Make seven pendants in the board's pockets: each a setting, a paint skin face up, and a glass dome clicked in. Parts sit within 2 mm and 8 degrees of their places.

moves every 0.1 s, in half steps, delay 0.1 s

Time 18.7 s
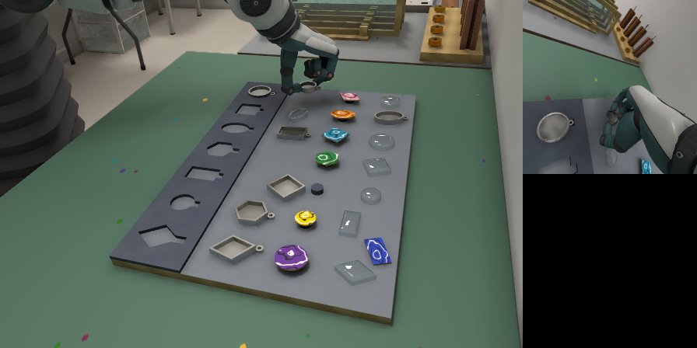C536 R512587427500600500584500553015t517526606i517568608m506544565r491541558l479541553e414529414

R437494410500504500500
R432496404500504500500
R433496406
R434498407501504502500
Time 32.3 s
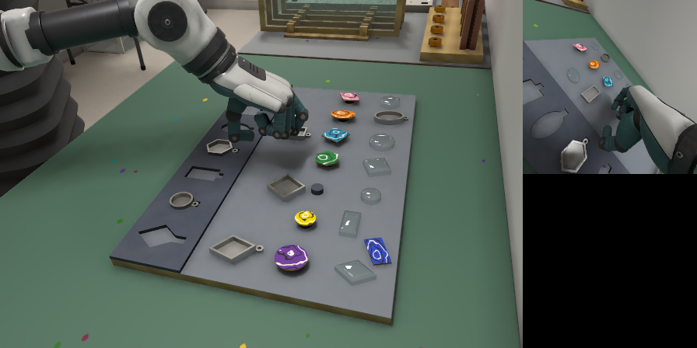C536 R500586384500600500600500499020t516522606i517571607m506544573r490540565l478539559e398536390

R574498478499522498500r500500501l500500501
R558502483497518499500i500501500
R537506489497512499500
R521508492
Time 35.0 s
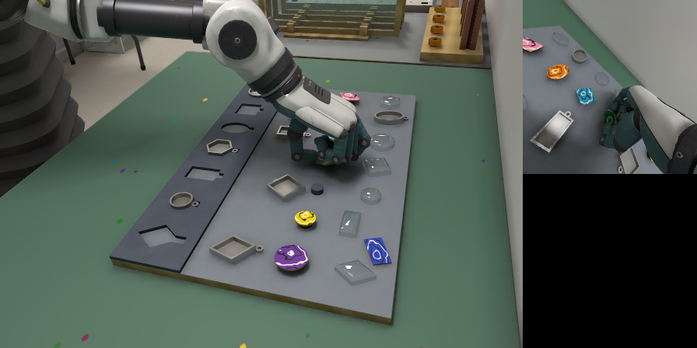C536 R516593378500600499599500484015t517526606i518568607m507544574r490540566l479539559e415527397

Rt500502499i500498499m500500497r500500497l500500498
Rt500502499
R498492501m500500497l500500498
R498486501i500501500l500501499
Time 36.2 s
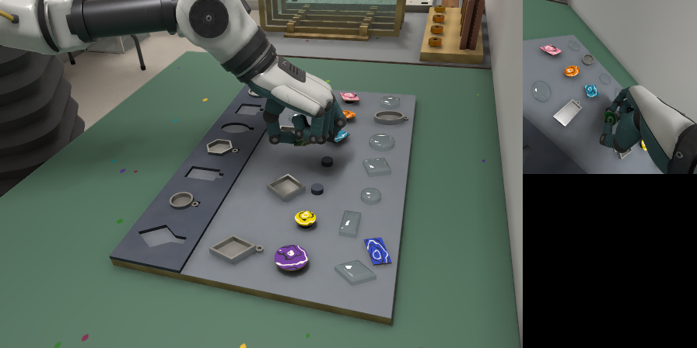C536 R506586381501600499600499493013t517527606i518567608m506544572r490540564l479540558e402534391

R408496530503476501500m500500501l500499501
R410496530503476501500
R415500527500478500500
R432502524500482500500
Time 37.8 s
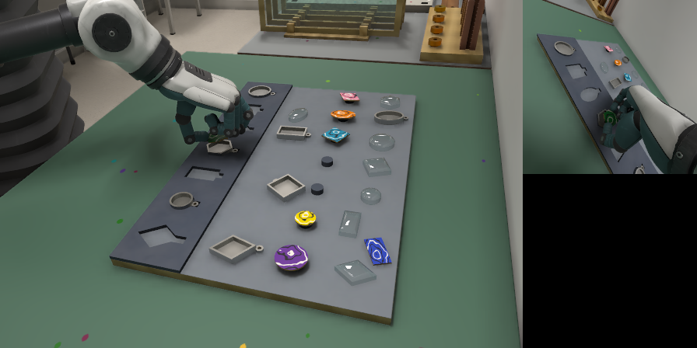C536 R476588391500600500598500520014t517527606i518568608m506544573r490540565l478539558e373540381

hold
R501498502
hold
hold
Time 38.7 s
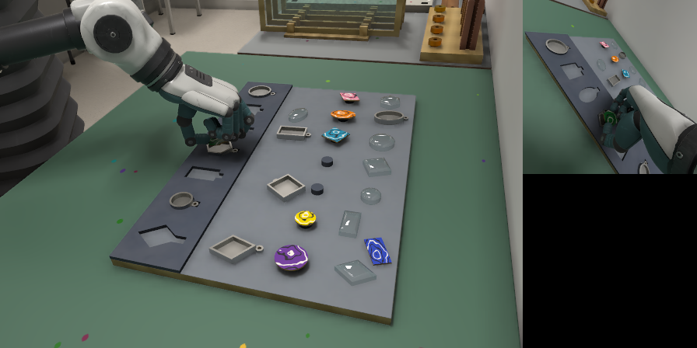C536 R476590391500600500600500509013t517527606i518567608m506544573r490540565l478539558e373542384

Rt500499501i500502500
R498502501t499496501i499504500m500500501r500500501l501500501
Rt499495501i499505500
Rm500500501r500500501
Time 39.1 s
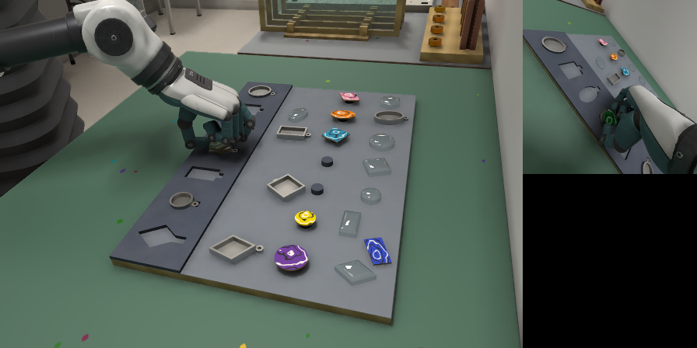C536 R476591391500600500600500508017t517525607i517569608m506543573r490540565l479539559e373542385

Rt500498500m500500501
hold
R501496502
R501494502
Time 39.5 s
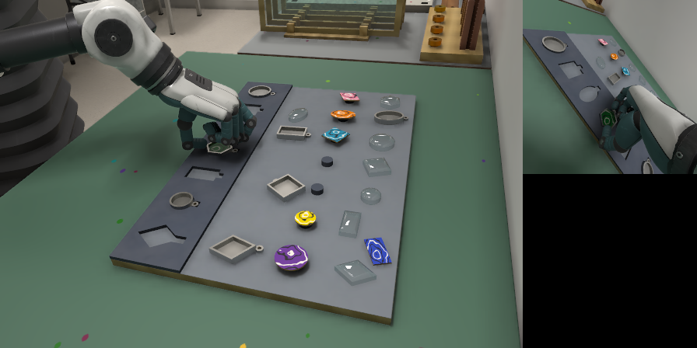C536 R476591391500600500600500508021t516522607i517572608m506543574r490540566l479539559e372542385

R501490502
R499486503
R498488501
hold
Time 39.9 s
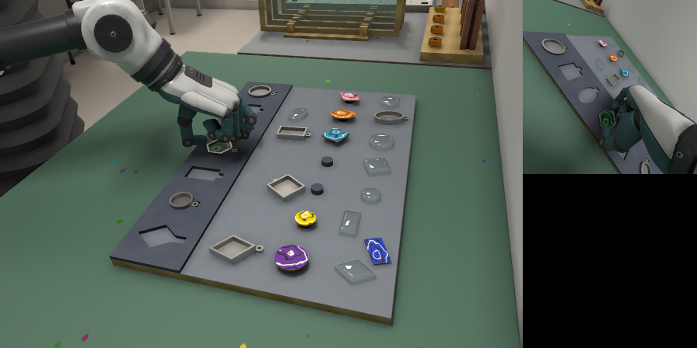C536 R477590391500600500600500508021t516522607i517572608m506543574r490540566l479539559e373542385

hold
hold
R510484489500504500500t500502499i500498499
R521472470500508500500t501505499i501496499m500500498r500500498l500501499
R539474446500514500500t500502500i500499500m500500499r499500500l500501500
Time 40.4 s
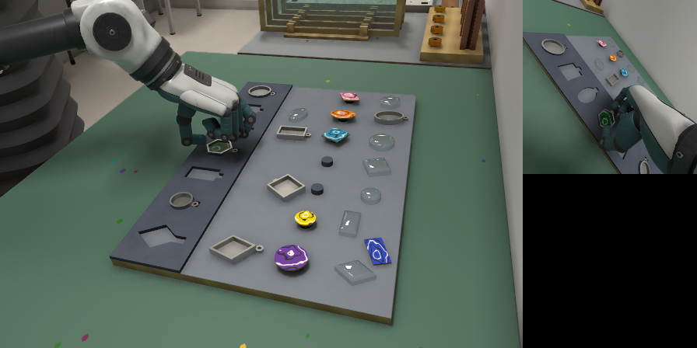C536 R477589391500600500600500508021t516522607i517572607m506543574r490540566l479539559e373542384

R549490430500520500500t500503500i500497500m500500499r500500499l500500499
R557496420499522498500t500499500i500499500m500500501r500500501l500500501
R556496418499522498500t500502499i500497499m500500499r500500499l500500499
R554496419500522500500t500499500i500501500m500500501r500500501l500500501
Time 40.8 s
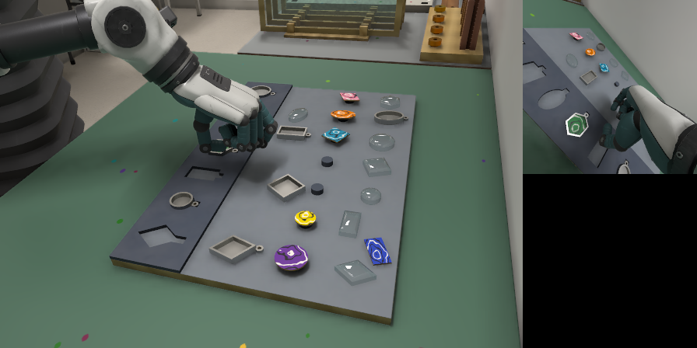C536 R486586377500600500600500496016t517525606i517568607m506543573r490540565l479539559e381538378

R554496419498522501500i500502501
R556496418497522499500
R554496423499522498500
R545498432499520498500
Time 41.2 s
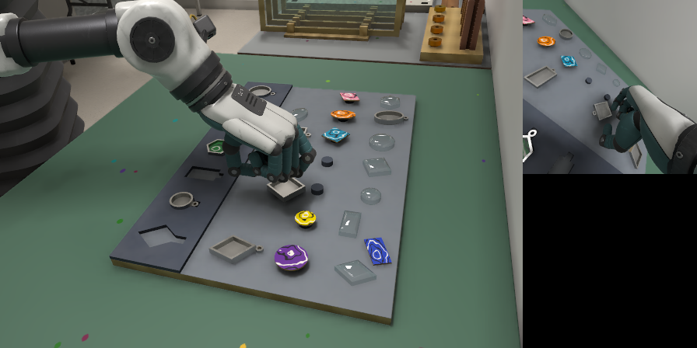C536 R498586358500600500598500479017t517525606i517570608m506543574r490540566l479539560e397531376

R537502447499516498500
R523506465498510501500
R513508481
hold
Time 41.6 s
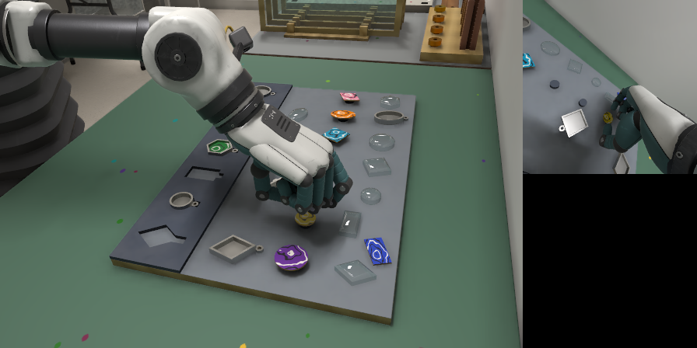C536 R505588349500600500595500470017t517525606i517570608m506543574r490540566l479539560e405527378

R498502501499502498500
hold
R496498502
hold
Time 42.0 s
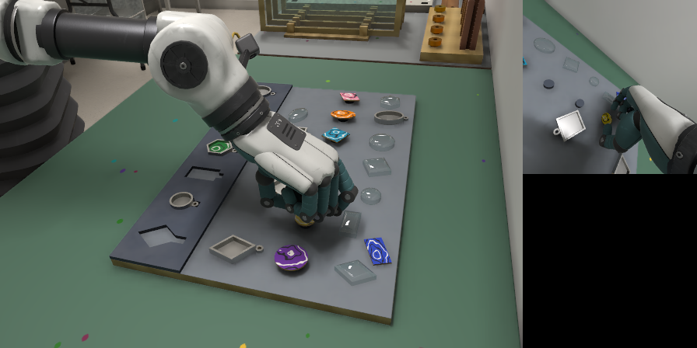C536 R506589348500600500595500469017t517525606i517570608m506543574r490540566l479539560e407526379

hold
hold
hold
R496494502
hold
R496494502
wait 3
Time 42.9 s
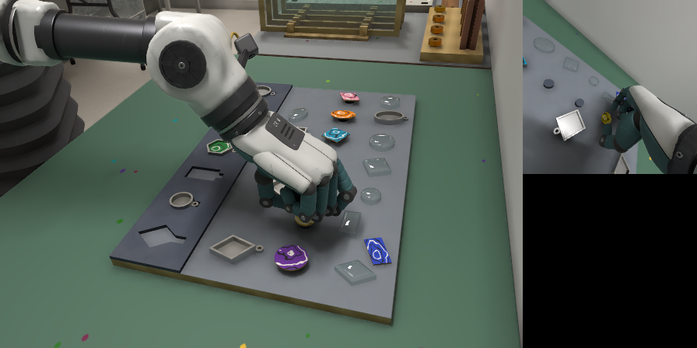C536 R505589347500600500595500469017t517525606i517570608m506543574r490540566l479539560e406526378

R498504501
R500512500
R501514502500498500500
R501510502t501505500i500495500
R498506501
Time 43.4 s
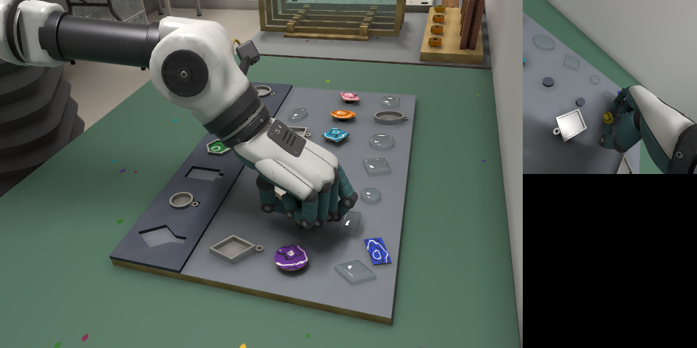C536 R506591347500600500595500469017t517525606i517570608m506543574r490540566l479539560e408526380

R496502502
Rt500501500i500499499m500500499r500500499l500500499
Ri500499499m500500497r500500497l500500497
R498496501i500499499
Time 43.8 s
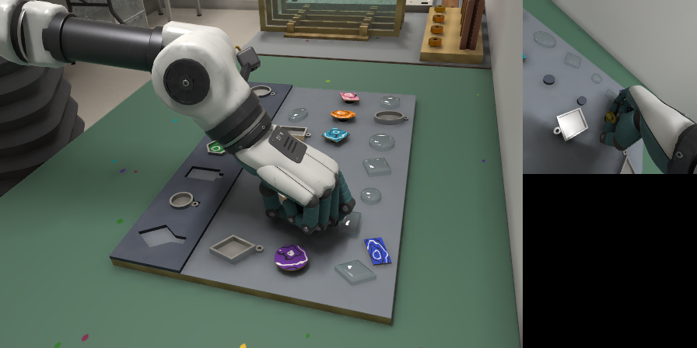C536 R506593347500600500595500469010t518529606i517565607m506543574r490540565l479539559e408526380

Rt500501500i500498500m500500497r500500497
Rm500500497r500501498l501501498
Rt500502499i500498500r500501498
hold
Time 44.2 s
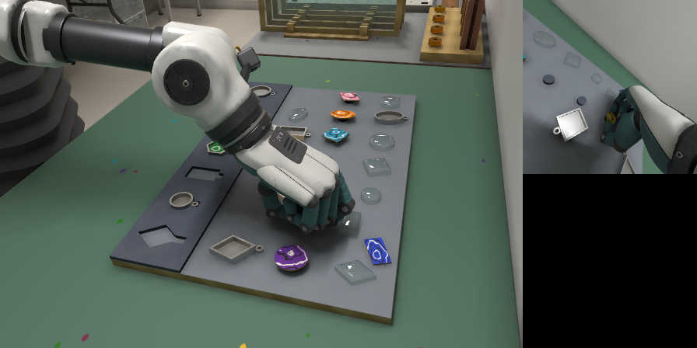C536 R506593347500600500595500469009t517529606i518564607m506544570r490541562l479540556e409525380

R496492502
R496486502t500501500
R496476502m500500501r500500501
R495468503500502500500i500501500l500499501
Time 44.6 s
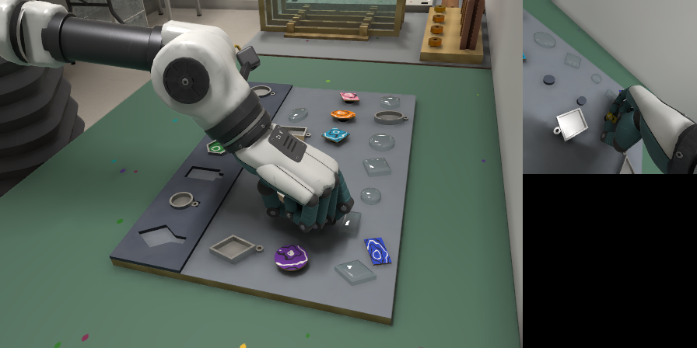C536 R506591347500600500595500470007t517531606i518563607m506543569r490541561l479540555e407526379

R483468506500504500500t500499500m500500502r500500502
R465474510500506500500m500500502l500499502
R442484519500510500500
R423490525500514500500r500500501
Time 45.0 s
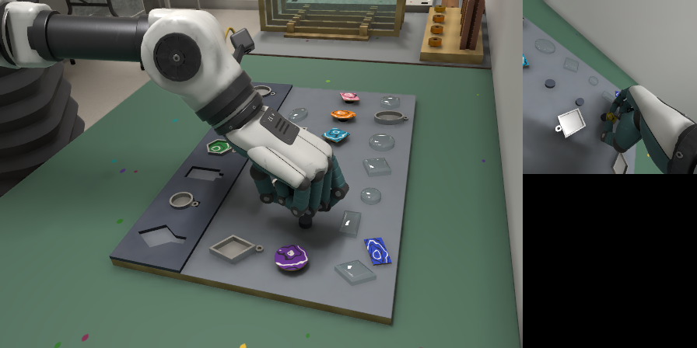C536 R503587348500600500594500467008t517531606i518564607m506543571r490541563l479539557e402528377

R410496530500516500500m500500501l500500501
R407496529500516500500
R407498529500516500500m500500501r500500501
R410498530501518502500
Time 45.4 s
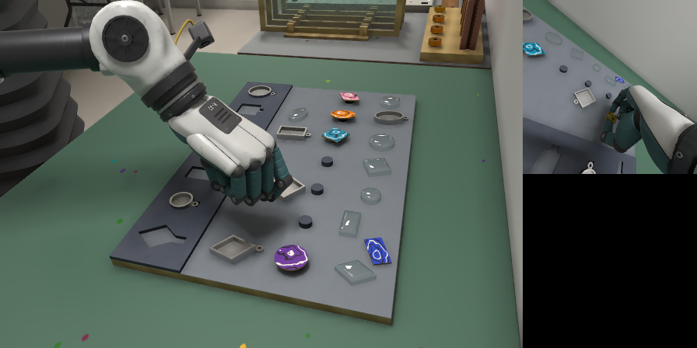C536 R487586353501600499591499458008t517530606i518564607m506543572r490541564l479539558e384533370

R415500527501516502500
R432500524501512502500
R450504517500508500500
R468508513500506500500
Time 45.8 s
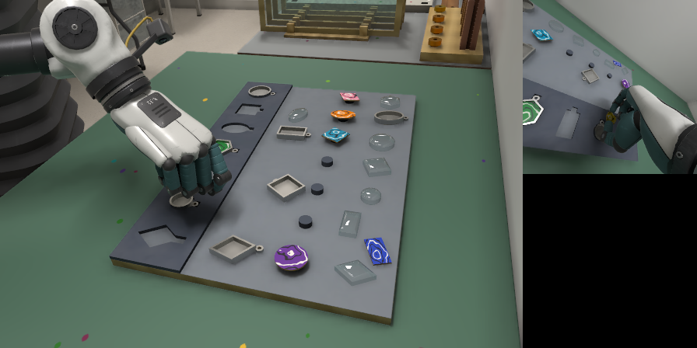C536 R469586359500600500585499448008t517530606i518564607m506543572r490541564l479539558e366534367

R484510508
R495506503
R499502503501500502500
hold
